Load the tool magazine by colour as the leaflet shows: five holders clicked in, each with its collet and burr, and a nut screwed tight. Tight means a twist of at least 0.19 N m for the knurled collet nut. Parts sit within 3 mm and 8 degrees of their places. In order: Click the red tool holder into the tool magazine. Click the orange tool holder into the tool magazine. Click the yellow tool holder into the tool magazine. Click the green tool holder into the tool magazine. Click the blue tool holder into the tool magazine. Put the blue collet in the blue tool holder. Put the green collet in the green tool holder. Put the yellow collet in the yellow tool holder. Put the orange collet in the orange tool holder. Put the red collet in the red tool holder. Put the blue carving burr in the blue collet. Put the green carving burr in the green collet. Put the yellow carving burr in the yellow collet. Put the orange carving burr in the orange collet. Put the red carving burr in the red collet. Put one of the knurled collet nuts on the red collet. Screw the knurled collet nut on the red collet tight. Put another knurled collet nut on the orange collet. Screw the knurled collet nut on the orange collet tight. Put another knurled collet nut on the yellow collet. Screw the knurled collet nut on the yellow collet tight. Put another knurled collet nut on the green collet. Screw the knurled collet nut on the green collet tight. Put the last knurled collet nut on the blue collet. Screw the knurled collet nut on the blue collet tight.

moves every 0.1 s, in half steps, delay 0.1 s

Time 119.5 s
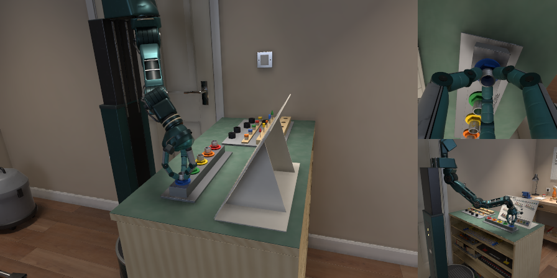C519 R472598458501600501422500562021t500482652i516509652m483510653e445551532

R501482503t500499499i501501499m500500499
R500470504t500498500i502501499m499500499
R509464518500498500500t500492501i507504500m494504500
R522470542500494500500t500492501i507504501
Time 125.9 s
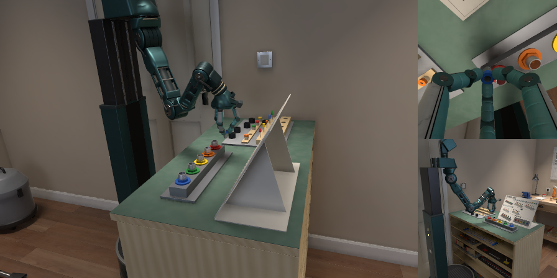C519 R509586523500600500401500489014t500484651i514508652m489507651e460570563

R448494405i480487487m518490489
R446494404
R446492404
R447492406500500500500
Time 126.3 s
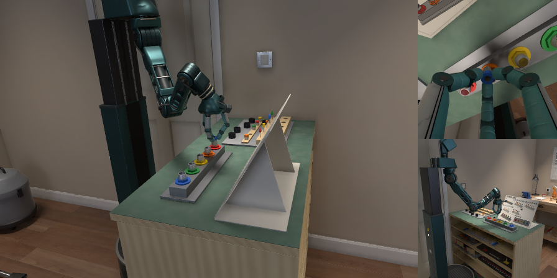C519 R498585502500600500401500489014t500484651i514508652m489507651e456565551

R447492406i480487487
R445494406i480487487
R446496404i480487487
R448498405i480487487
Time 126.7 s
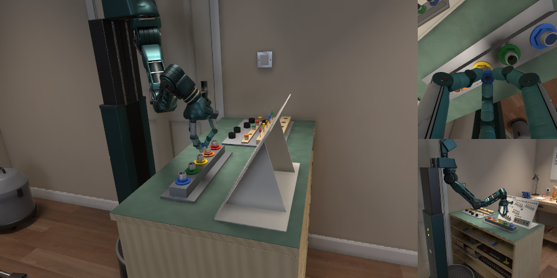C519 R486584482500600501401501489014t500484651i514508652m489507651e451556538

R449504407i480487487
R451508413i480487487
R459510428i480487487
R470510446i480487487
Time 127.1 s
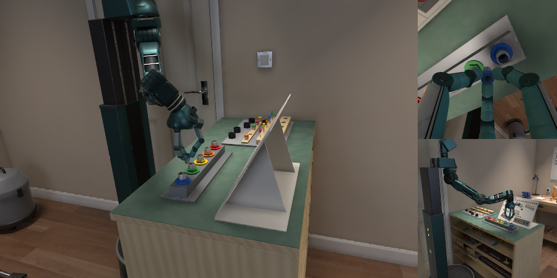C519 R475585463500600501401500489014t500484651i514508652m489507651e446542526

R485508471i480487487
R495502491i480486487
R500500500i480486487
Ri480486486
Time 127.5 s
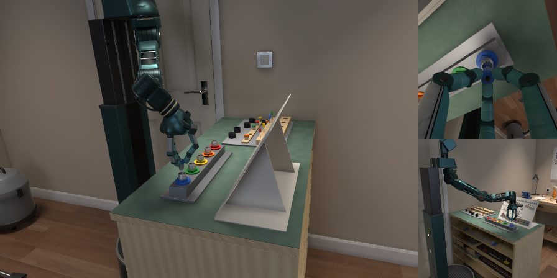C519 R472586458500600501401500489014t500484651i514508652m489507651e444533520

Ri480486486
R499510502496500498500i480486486
R500518504495500497500i480486487
R500524504495500497500i480486487
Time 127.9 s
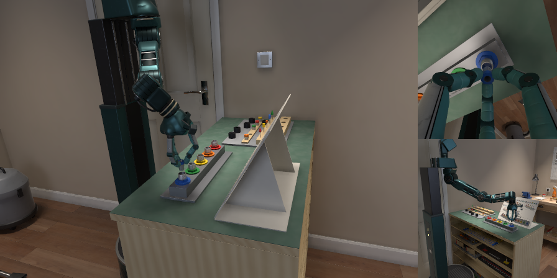C519 R472588458501600499401501489014t500484651i514508652m489507651e444535521

R499524502i480486486
R499524502i480486486
R500520500i480486486
R500516500i480486486
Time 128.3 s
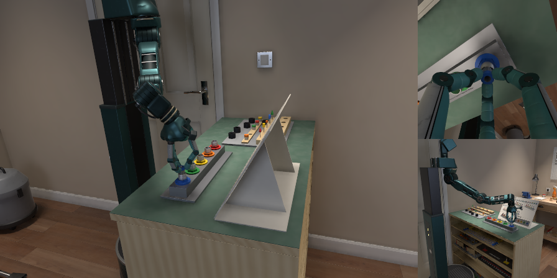C519 R472593458502600497401502489014t500484651i514508652m489507651e443538523

R500512500i480486486
Ri480486486
R500502500i481486487
Ri481486487
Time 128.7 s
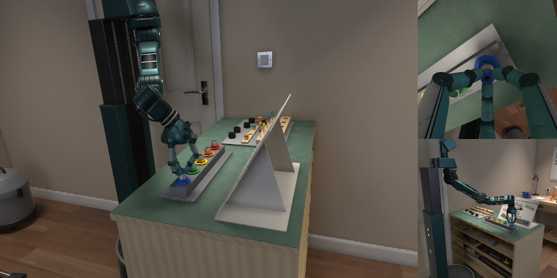C519 R472595458502600497401502489014t500484651i514508652m488507651e443538523

Ri481486487
Rt500511494i485489490m514492492
R500500500t500504498i495496497m505497497
R500498500t500499500i501500500m499500500
R502496501t500499500
R502492501t500498500i501501500m499501500
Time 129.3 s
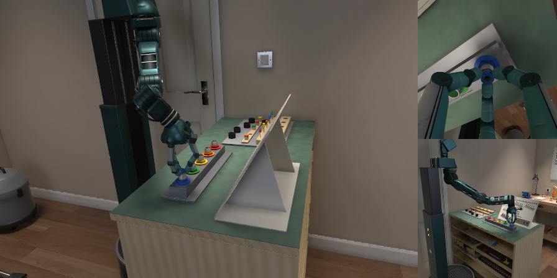C519 R472595458502600497401501489017t500482652i516509652m487508652e443539523

R501474503t500498500i501501500m498501500
R505458509t500494500i505503500m494504500
R515460529500498500500t500492500i508504500m490506500
R528470553502498501500
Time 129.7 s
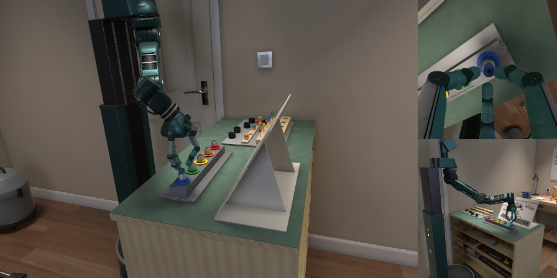C519 R473589459502600497401502489026t500477652i519511652m483510652e444539524

R542480575502498501500
R549488587502498501500t500498501
R551498595504496502500
R552500595
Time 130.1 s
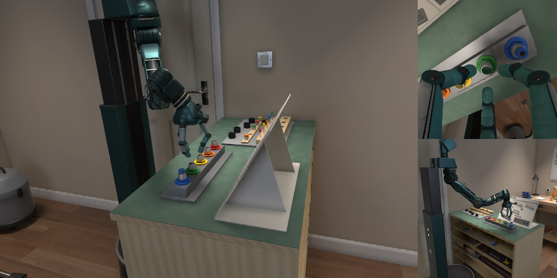C519 R482585476502600497401501487039t500472652i524514652m476514652e448551532

R551502595502498501500
R551504593502496501500
R551506593
R553508594504498502500
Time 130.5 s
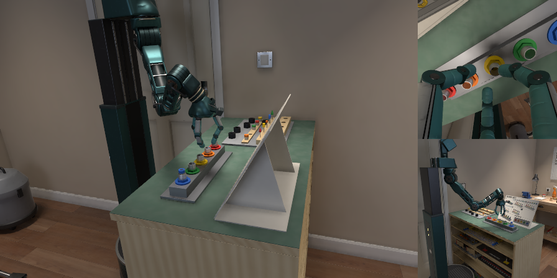C519 R493585495501600498401500484039t500471653i524514652m476514652e453561545

R552508595504498502500
R551508593502496501500
R551508593
R551508593503496499500
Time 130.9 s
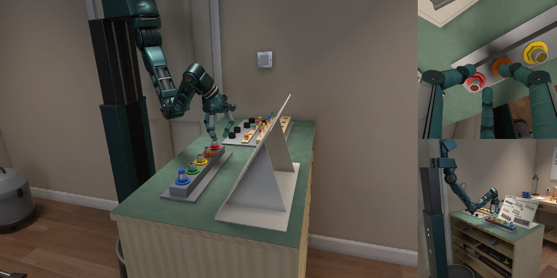C519 R504587515500600499402500482039t500471653i524514652m476514652e457567556

R551508595
R551506595
R551506595500498500500
R551508593500496500500
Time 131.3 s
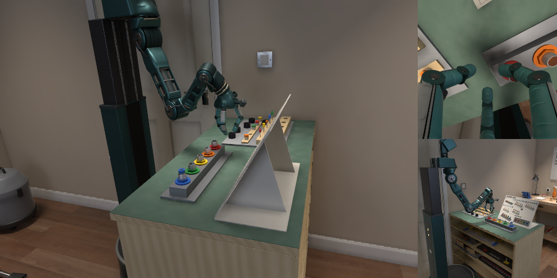C519 R515588535500600500402500481039t500471653i524514652m476514652e460571567

R551508593
R551506593501496498500
R551506595
R551506595502498501500
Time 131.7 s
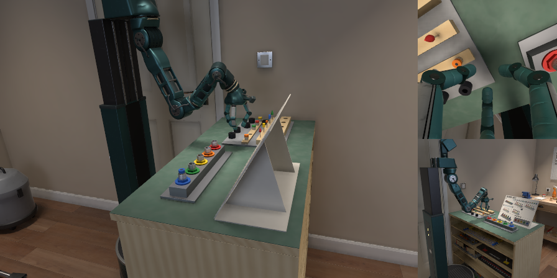C519 R526590555500600499402500478039t500471653i524514652m476514652e464573577

R551506593502498501500
R551506593501496498500
R551508593501496498500
R551506593
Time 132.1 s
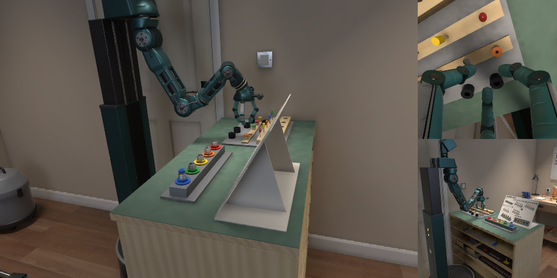C519 R537591575500600500403500476039t500471653i524514652m476514652e468573585

R550506592500498500500
R547506588500496500500
R539504572
R528504553501498498500
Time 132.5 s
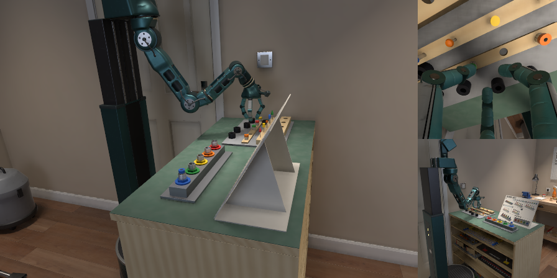C519 R547593594499600499403499474039t500471653i524514652m476514652e475570593

R515502529
hold
hold
R501500498
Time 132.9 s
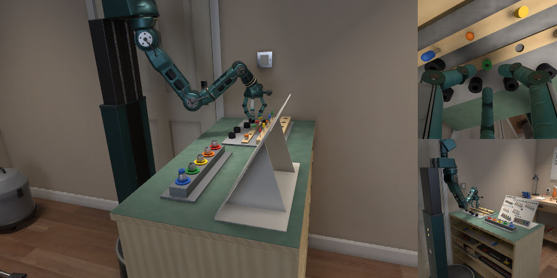C519 R550593599500600500404500474039t500471653i524514652m476514652e477569596

hold
R500504500t500503500i498499501m501499501
R500522500t500505500i496498501m503498501
R499542502t500505500i496498500m504498500
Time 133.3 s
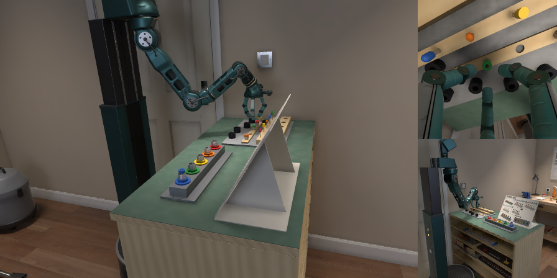C519 R550594599500600500404500474037t500473653i523514653m476514653e477569596

R499550502t500505500i495497500m505497500
R500546500t500505500i495497500m505497500
R500534500t500505500i495497500m505497500
R500522500t500505500i494497500m505497500
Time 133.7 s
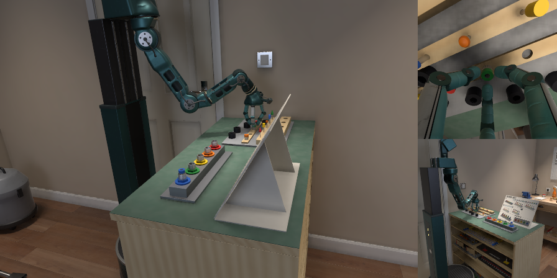C519 R550604600499600500404499474024t500480653i518510653m482510653e473571596

R500510500t500505500i494497500m505497500
Rt500505500i494497500m505497500
Rt500503498i495497497m505497497
R500502500t500510495i487492492m514492492
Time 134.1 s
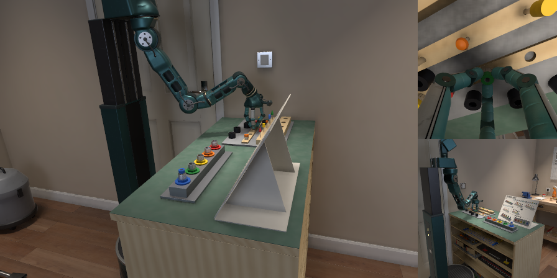C519 R550605600500600500404500474017t500484653i514508654m485509654e472572596

Rt500516491i479488486m521488486
Rt500517491i478487485m522487486
Rm521488486
hold
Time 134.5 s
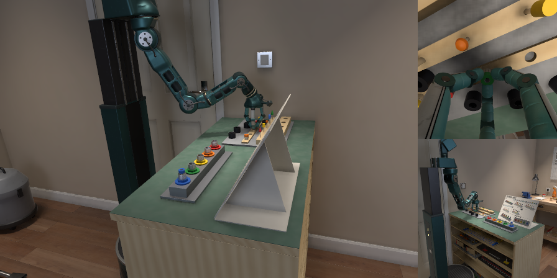C519 R550606600500600500404500474014t500485652i513507653m486508652e472572596

R500494500i479488486
R498474495
R493452486
R480442462
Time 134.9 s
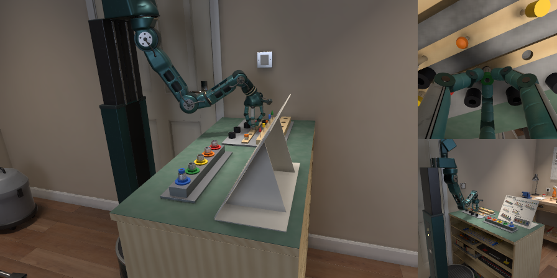C519 R550602599500600500404500474014t500485652i513507652m486508652e472572596

R467444438
R457456418500502500500
R453466407
R450476404
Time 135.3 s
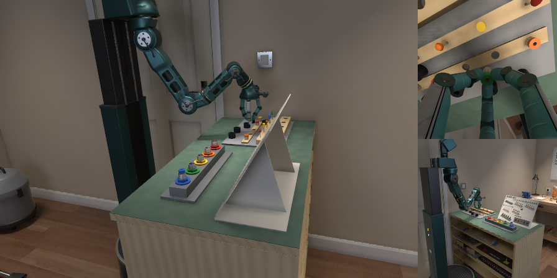C519 R543592585501600500403501474014t500485652i513507652m486508652e472572591

R450482404
R450488404499502502500
R450490404
R450492404
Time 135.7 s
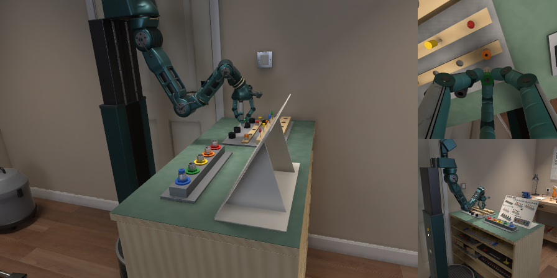C519 R532588565501600500403501475014t500485652i513507652m486508652e468572582

R450494404
R448496403500502500500
R448496403
R451496402
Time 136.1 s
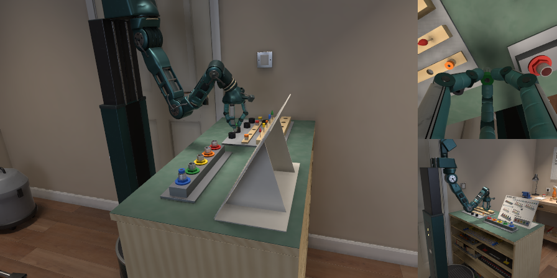C519 R521587544501600500403501476014t500485652i513507652m486508652e464572573

R451496402499502502500
R451496402
R451496402
R450496404
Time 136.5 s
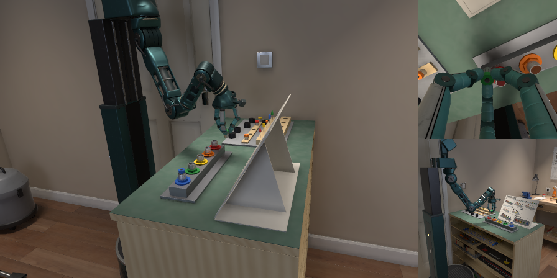C519 R510586523500600500403500477014t500485652i513507652m486508652e461569562

R449494405500502500500
R448492405
R445492406
R442492407
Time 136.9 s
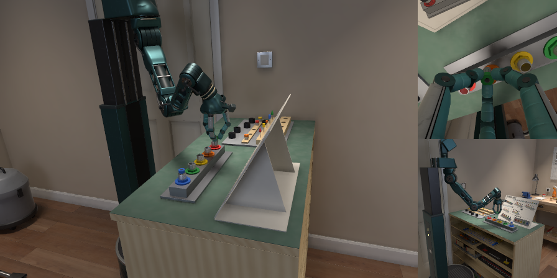C519 R499585503501600501403501478014t500485652i513507652m486508652e457563550

R441494408
R442498413497498501500
R441504419
R447508435499498502500
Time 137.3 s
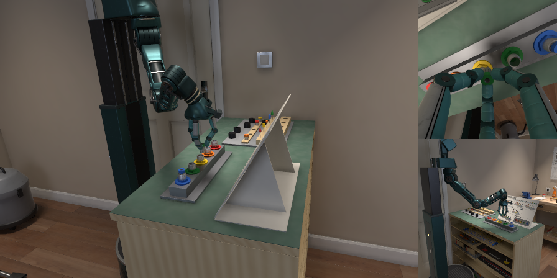C519 R487585484500600500403500477014t500485652i513507652m486508652e452555538

R458510454500498500500
R478508476
R493502492
hold
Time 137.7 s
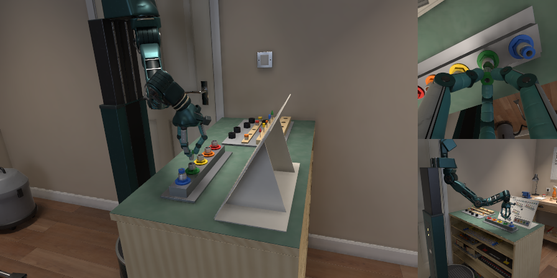C519 R479587475500600501403501476014t500485652i513507652m486508652e448550532

hold
hold
hold
R500510500
R500520500
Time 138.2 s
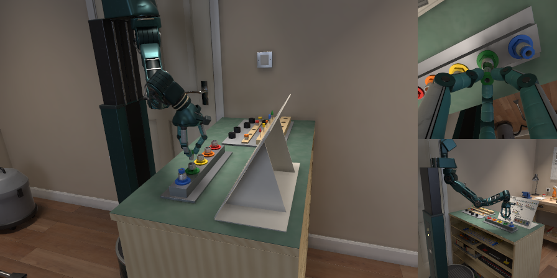C519 R479586475500600500403500476014t500485652i513507652m486508652e448550532

R499526502
R499524502
R500522500
R501520498
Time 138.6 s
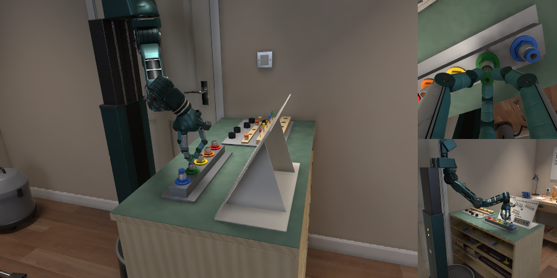C519 R479591475500600500403500476014t500485652i513507652m486508652e447551533

R500516500
R500512500
R500506500
hold
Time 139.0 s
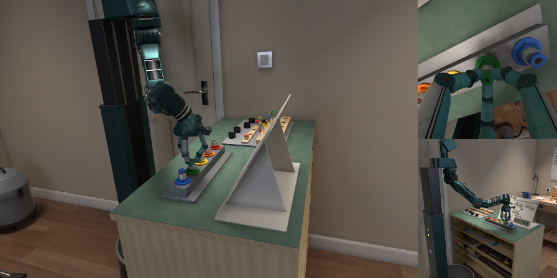C519 R479595475500600500403500476014t500485652i513507652m486508652e447552533

hold
Rt500508496i489493494m511493494
R500500500t500500501i499500500m501500500
R500496500t500499500i501500500m499500500
R502492501t500499500i501501500m499501500
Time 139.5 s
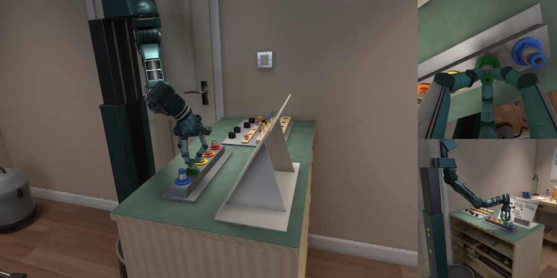C519 R479595475500600500403500476016t500483653i514508653m485508653e447552533

R503476504500498500500t500498499i501501499m499501499
R507458508t500498499i502501499m498501499
R526460525500496500500t500492500i508505500m493504500
R548474544500492500500t500490500i509505500m492505500
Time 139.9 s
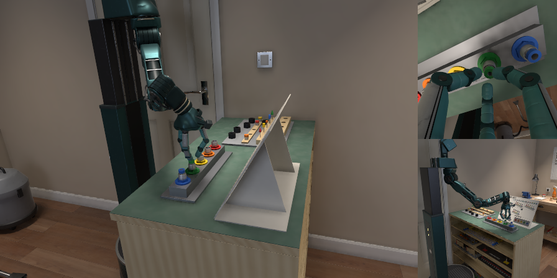C519 R480589476500600500403500475021t500481652i516509652m483510652e448551533

R565492564500488500500
R575504575500486500500
R576512582500484500500
R574514583500484500500
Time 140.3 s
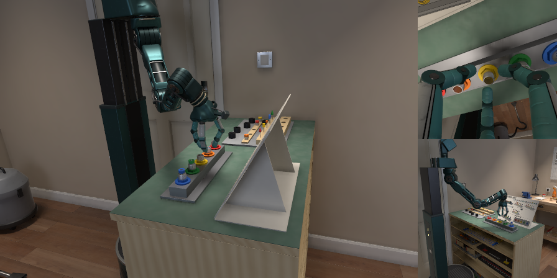C519 R495587490500600499406500466039t500472652i524514652m476514652e454556539

R570516586502484501500
R566516591502482501500
R562514593500480500500
R557514595501480498500
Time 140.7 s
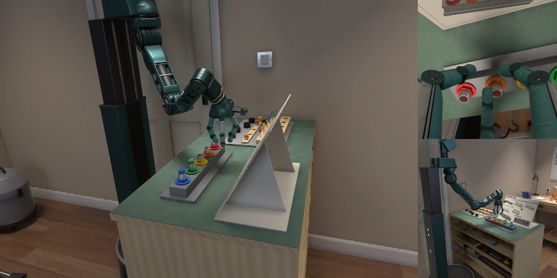C519 R509591509500600499411499454039t500472652i524514652m476514652e461561549

R553512598501480498500
R550510601502480501500
R547508602502478501500
R545506601501478498500
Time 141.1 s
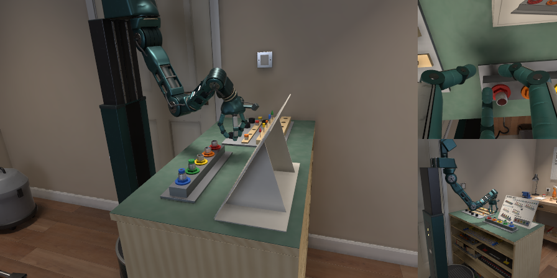C519 R521593530499600499419499441039t500472652i524514652m476514652e466566560

R544502605501476498500
R542500604500476500500
R541498605502476501500
R542496604502476501500
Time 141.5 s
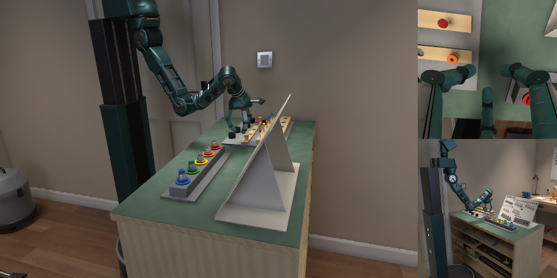C519 R530594552500600499430499428039t500472652i524514652m476514652e470568570

R542494604501474498500
R540496603501476498500
R539496605503476499500
R541496605502476501500
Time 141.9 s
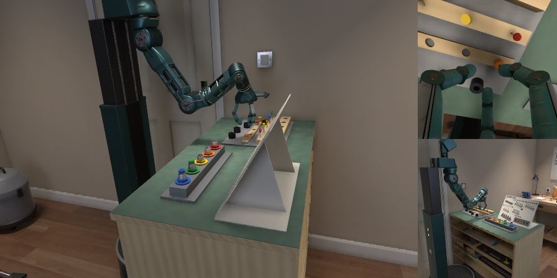C519 R539593574500600499444499417039t500472652i524514652m476514652e475568579

R541496605500476500500
R544498605501476498500
R544502603503476499500
R544502603503478499500
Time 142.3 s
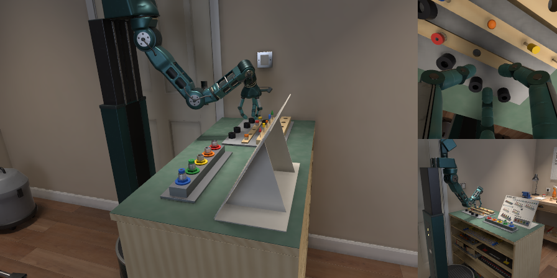C519 R548592596500600499460499408039t500472652i524514652m476514652e482565588

R543502602500478500500
R543502602500478500500
R543504602501478498500
R541504597501478498500
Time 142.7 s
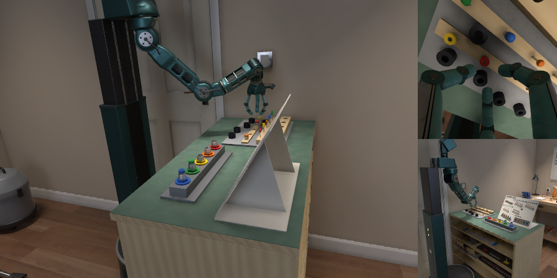C519 R557593618499600499476499403039t500472652i524514652m476514652e490559598

R535502581501482498500
R527500561501488498500
R513500533503494499500
hold
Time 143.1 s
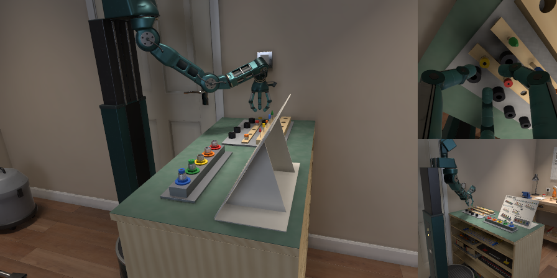C519 R564593634500600499487499401039t500472652i524514652m476514652e498550606

hold
hold
R500520500t500502500i498499500m502499500
R500542500t500504500i496498500m503498500
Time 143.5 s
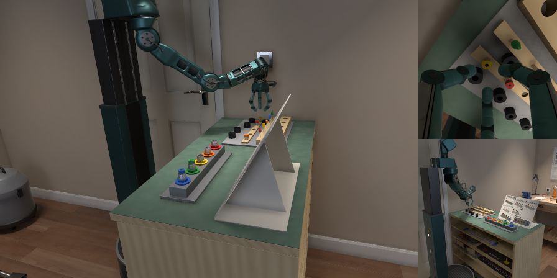C519 R564594634500600500487500401039t500472652i524514652m476514652e498550607

R499552502
R500546500t500504500i496498500m503498500
R500534500499498497500t500504500i496498500m503498500
R500522500t500504500i496498500m503498500
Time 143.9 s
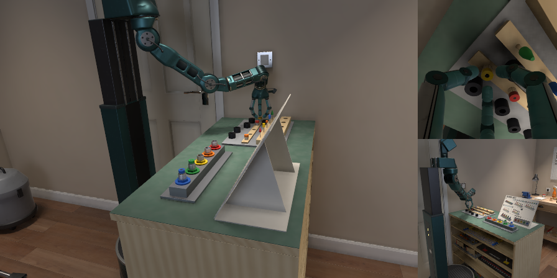C519 R564604634500600500487500401030t500477652i520511652m479512652e497551607

R500510500t500504500i496498500m503498500
Rt500504500i496498500m503498500
Rt500504500i496498500m504498500
Rt500504500i496498500
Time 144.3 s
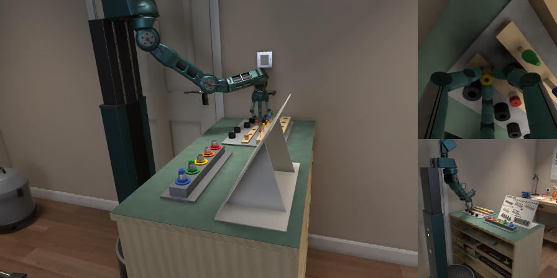C519 R564606634501600500488500401020t500482652i515509652m483510652e497552607

Rt500504500i496497500m504498500
Rt500502499i496498498m503498499
Rt500508496i488493493m511494494
Rt500514492i481489487m518489488
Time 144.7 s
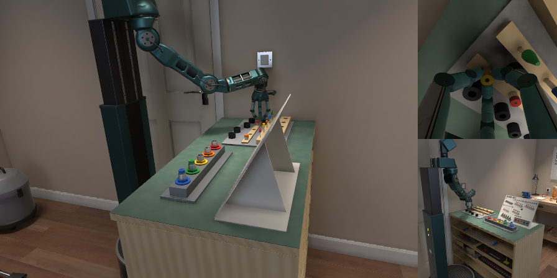C519 R564606634501600500488500401016t500483652i513508653m485509653e497552607

R498496499t500516491i479488486m521488487
R497476496500502500500m520489488
R494454489500504500500i480489487
R484444464500512500500
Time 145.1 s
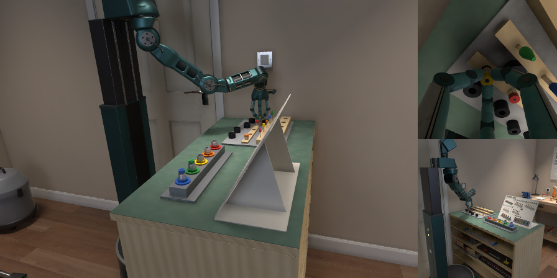C519 R564602634501600500487500401014t500485651i512507652m486508651e496552607

R470446437502520501500
R462456416502524501500
R458468407499526502500
R455480404499528502500
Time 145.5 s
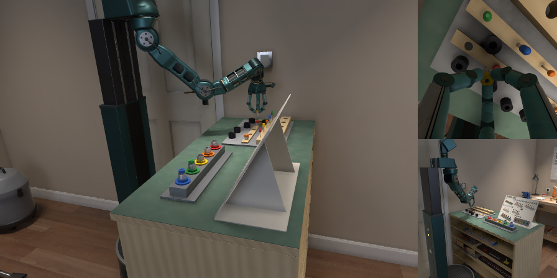C519 R557592620501600501473501404014t500485651i512507652m486508651e492558601

R455486404499530502500
R456490402499530502500
R456492402499528502500
R454494401499526502500
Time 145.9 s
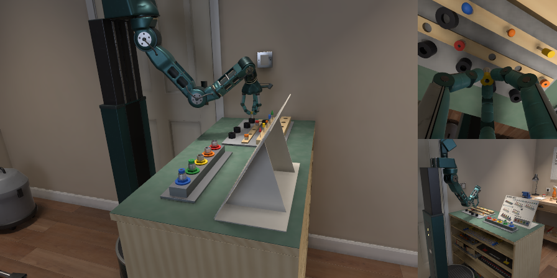C519 R548589600501600500454501411014t500485651i512507652m486508651e484564592

R453496403499526502500
R455498404499528502500
R455500404499526502500
R457502403499526502500
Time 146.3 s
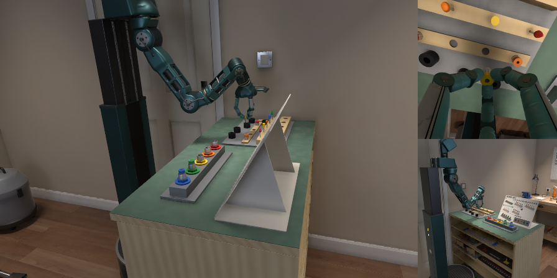C519 R538588579500600500437501422014t500485651i512507652m486508651e476568583

R457502403497528501500
R456502402497528501500
R456502402500526500500
R457502403500526500500
